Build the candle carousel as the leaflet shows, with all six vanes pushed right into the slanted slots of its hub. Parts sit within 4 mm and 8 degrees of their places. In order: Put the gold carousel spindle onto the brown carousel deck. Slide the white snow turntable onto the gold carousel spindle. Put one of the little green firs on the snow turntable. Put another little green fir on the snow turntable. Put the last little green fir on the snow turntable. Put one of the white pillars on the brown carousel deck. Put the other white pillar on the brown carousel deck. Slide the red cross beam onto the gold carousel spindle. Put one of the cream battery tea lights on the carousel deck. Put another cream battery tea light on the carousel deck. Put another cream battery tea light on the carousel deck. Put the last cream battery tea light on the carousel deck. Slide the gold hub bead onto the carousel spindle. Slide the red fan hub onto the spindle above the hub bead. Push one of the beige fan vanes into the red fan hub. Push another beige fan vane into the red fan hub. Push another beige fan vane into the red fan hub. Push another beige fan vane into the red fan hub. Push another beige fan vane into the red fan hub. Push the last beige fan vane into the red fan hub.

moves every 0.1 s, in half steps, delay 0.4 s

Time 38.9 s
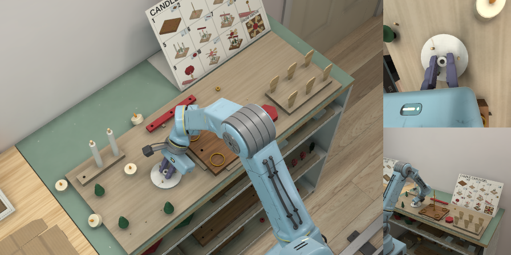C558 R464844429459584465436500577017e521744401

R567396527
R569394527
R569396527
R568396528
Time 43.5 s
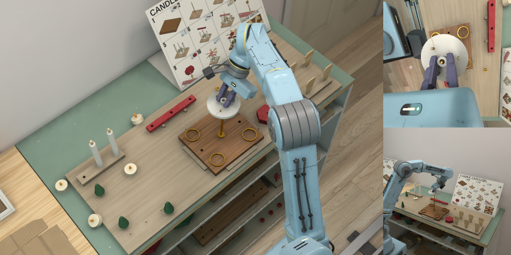C558 R507798459459584465435500576017e545735399

R500506500
hold
hold
hold
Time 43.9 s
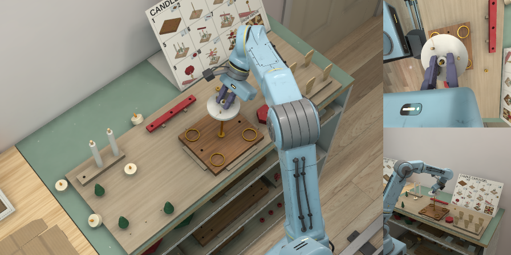C558 R507800459459584465435500576017e545736400

R498520501
R498540501500498500500
R497554502
R496560501
R497564502
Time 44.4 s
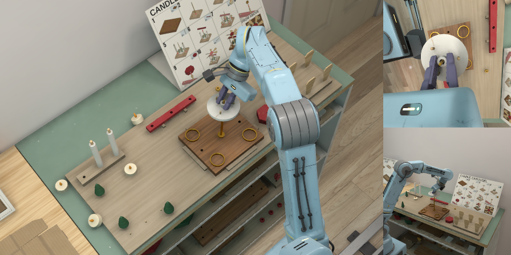C558 R507800459459584465435500576017e545736400

R497566502
R497564502
R497564502
R498562501
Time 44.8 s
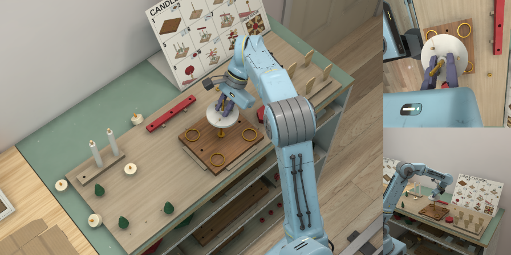C558 R507811459459584464434500575017e543738403

R498560501
R498544501
R498528501
R500518500
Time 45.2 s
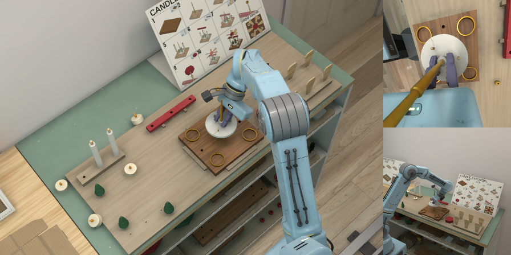C558 R506826460459584464434500575017e541742408

R500516500
R500512500
R500510500
hold
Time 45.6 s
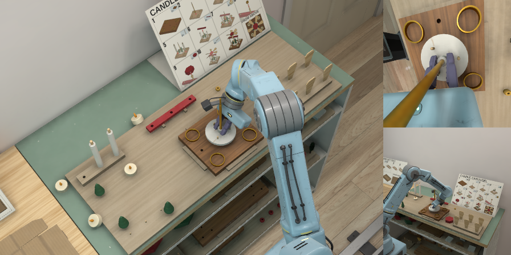C558 R505836460459584464434500575017e539745413

hold
hold
R500500500
hold
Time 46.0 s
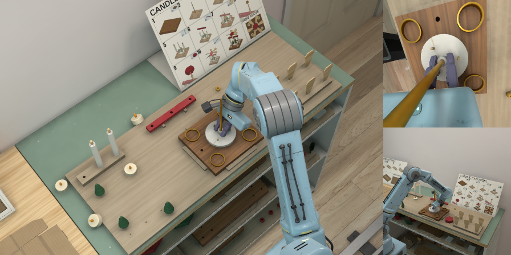C558 R506837460459584464434500575017e539746414

hold
hold
R498500501500500500510
hold
hold
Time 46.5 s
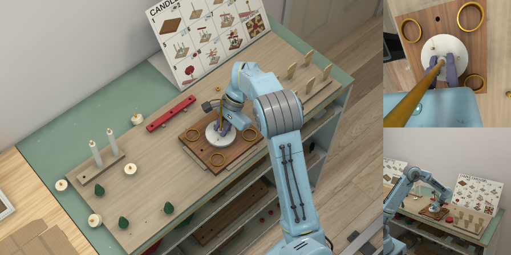C558 R506837460459584464434500575017e539746413

hold
hold
hold
R505492506
R511480514
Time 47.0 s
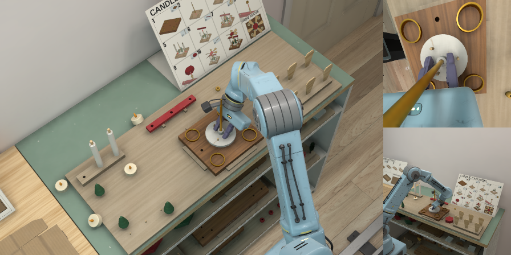C558 R505837460459584464434500575027e539746413

R522460521
R528444526
R531438527
R532440521
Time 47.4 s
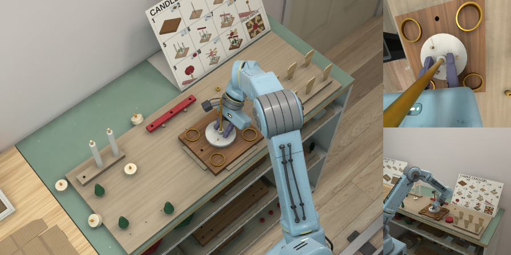C558 R506836461459584464434500575027e539746413

R534448499502500499500
R535458470503498498514
R526476429505494496500
R510494399504494495500
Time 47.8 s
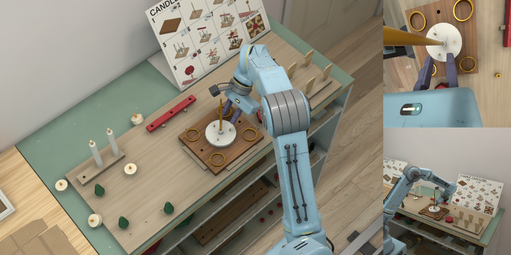C558 R512824466459584464434500575027e542744413

R478500390505494494500
R449500395505492494500
R431500399505492494500
R427500403506492495500
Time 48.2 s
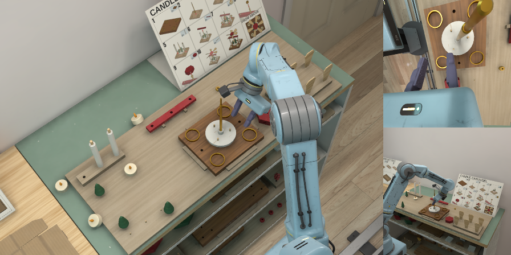C558 R518817456462586466432499574042e546738403

R428502404505492496500
R427500403504494495500
R427500403505494494500
R425502407506492495500
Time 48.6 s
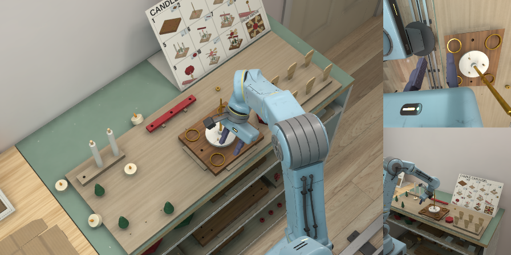C558 R507817433467589468429499570041e546729385

R414510422505492496500
R403518441504492495500
R401530471505494494500
R408540493505494496500
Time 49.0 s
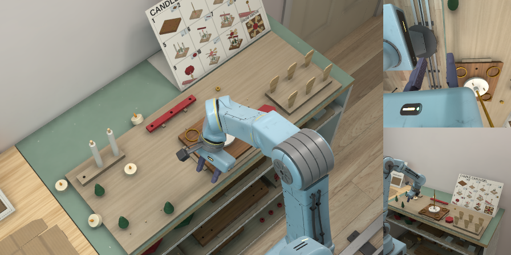C558 R491817412473591470425499566041e545726373

R438544502
R474538502
R494522502503500500500
hold
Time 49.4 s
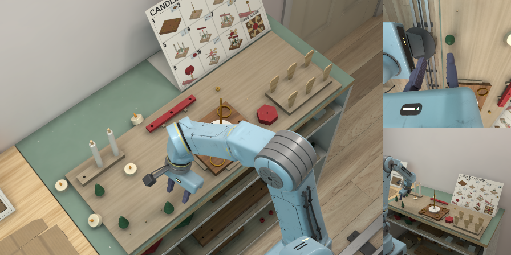C558 R473821402478593472422500563041e537728373

R501502502500500500500
R501500502
hold
hold
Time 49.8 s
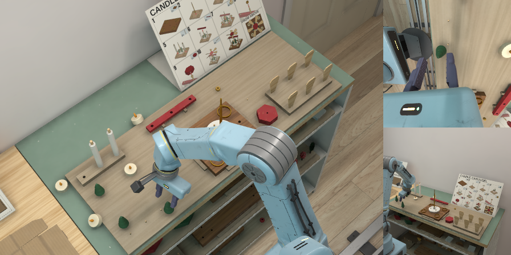C558 R465829402479594473421500561041e529731378

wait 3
R503516498
R505534496
R505544496
R506546495
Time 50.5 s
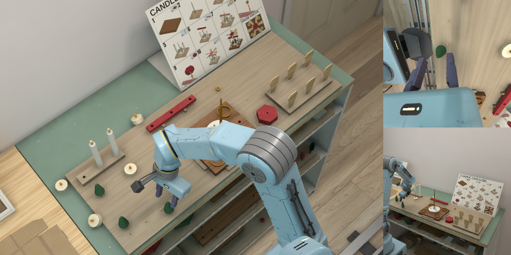C558 R465829402479594473421500561041e528731378

R504542495
R500536497
R502524499
R504512499
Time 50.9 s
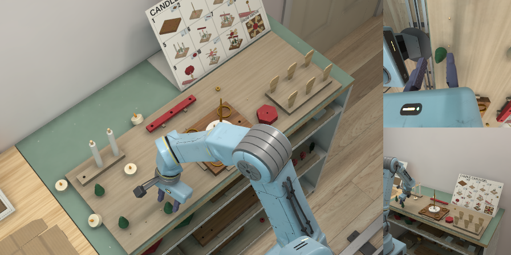C558 R466836401479594473421500561041e526733380

hold
hold
hold
R500500500500500500460
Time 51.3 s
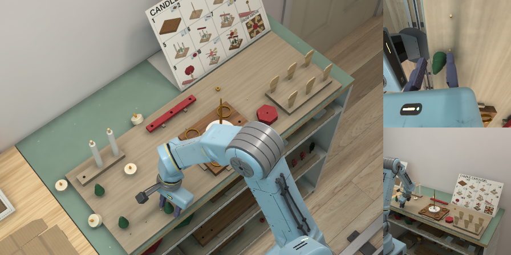C558 R466843401479594473421500561041e523735383

R500500500500500500460
R500500500500500500460
hold
hold
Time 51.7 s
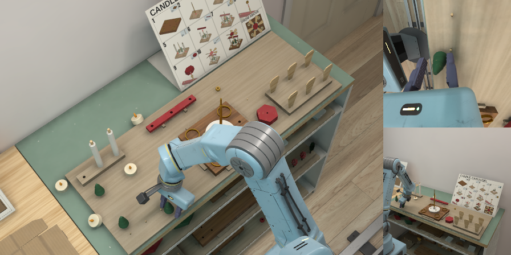C558 R467843400479594473421500561041e523735383

hold
hold
hold
R497488500
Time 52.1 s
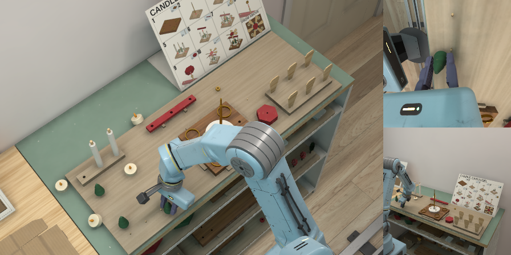C558 R467843400479594473421500561025e523735383

R499472506501498502500
R506460531500486500500
R512458561500474500500
R519464589500462500500
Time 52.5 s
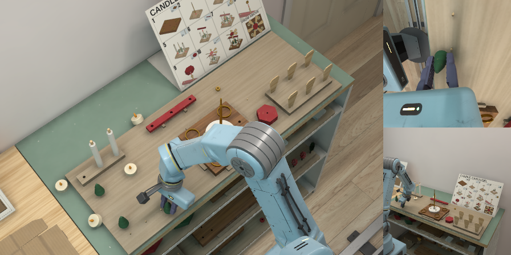C558 R467843400479594473421500561023e523735383

R524466606499454498500
R524468616500450497500
R526470614502450499500
R525470613500450500500
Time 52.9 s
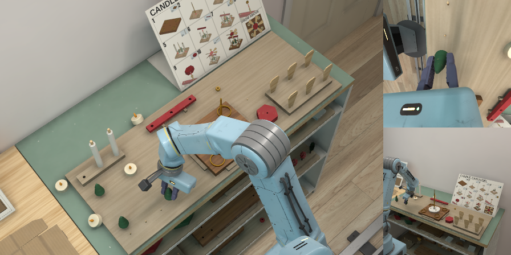C558 R468834409482594471413499550023e526734384

R526470614500450500500
R533470611502448499500
R547470603502448499500
R570474583500448500500
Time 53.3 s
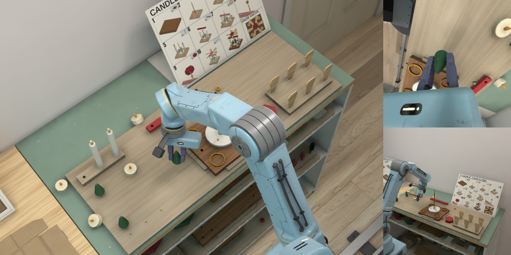C558 R474827434495594466401500514023e525739396

R590482560500450500500
R585504540500460500500
R560530524500472500500
R530542512502484499500
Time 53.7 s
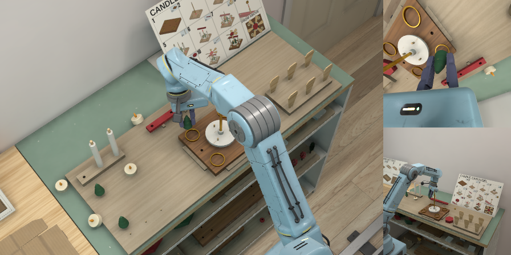C558 R481821455507594467402500480022e525748410

R512540503502494499500
R503526500
hold
hold
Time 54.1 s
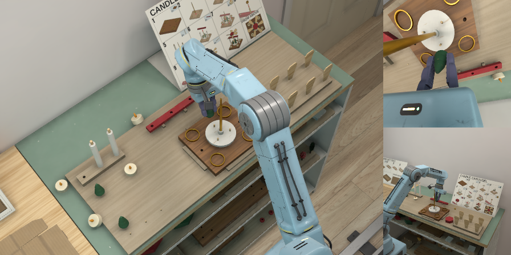C558 R499823465516594470413499450022e531749415

hold
hold
hold
hold
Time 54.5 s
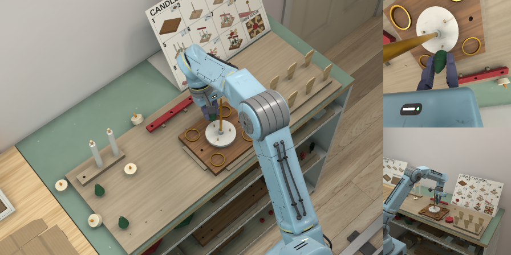C558 R499827465517594471414500449022e531750416

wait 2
R504504492501500502500
R509508485502500503500e517486492
R510510487504500502500
R507512492504500502500
R502508496501500502500
hold
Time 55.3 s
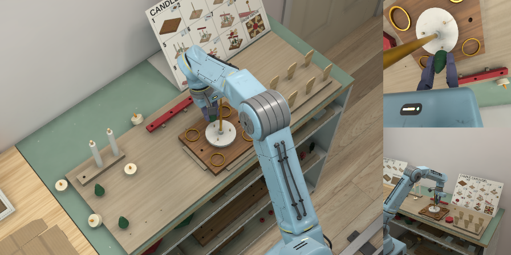C558 R500828464516594471414499449022e532749415

R500500500
hold
hold
R500504500
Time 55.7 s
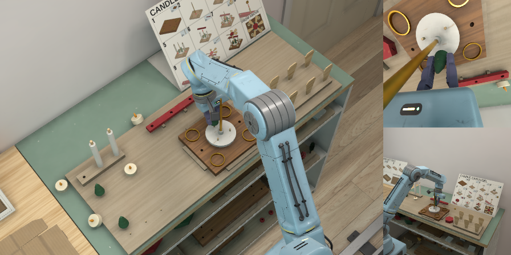C558 R501830463515595473414499449022e534747414

R501506502
R501508502
R500508500
R500508500
R502508499
R502508499
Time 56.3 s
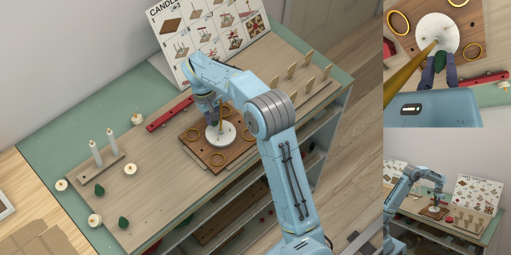C558 R501830463515595473414499449022e534748414

R502508499
hold
hold
hold
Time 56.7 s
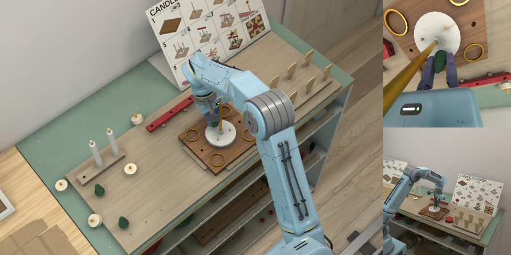C558 R501832463515595473414499449022e534748415

R500500500500500500513
hold
hold
hold
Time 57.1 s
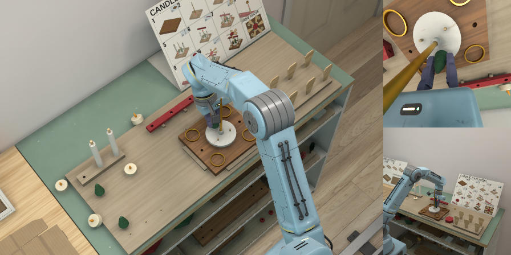C558 R501833463515595473414499449022e534748415

hold
hold
R494488502
R491472505
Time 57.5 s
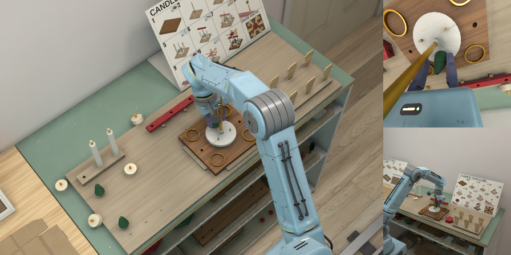C558 R501833463515595473414499449036e534748415

R490454510
R487440513500498500500
R469442499500486500500
R448456479500472500506
R429476454499456498500
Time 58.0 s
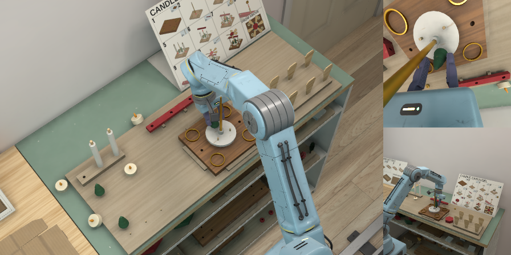C558 R500830463515595473414499449036e533748414

R416488438500446497500
R407494430500440497500
R407496430499440498500
R407496430500440500500
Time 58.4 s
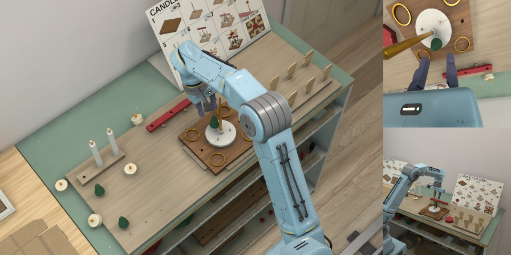C558 R494819463518595475420499440038e531747412

R407496430502440499500
R406496429500440497500
R405496430499440498500
R406496431500442500500
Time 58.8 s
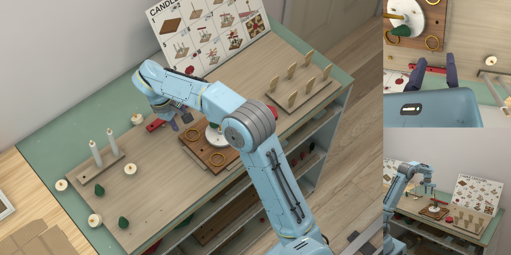C558 R474817448529595485454500411042e520747406

R405500430500440500500e443526473
R406512431502440499500e442532474
R408524435502440499500
R414538438500442500500
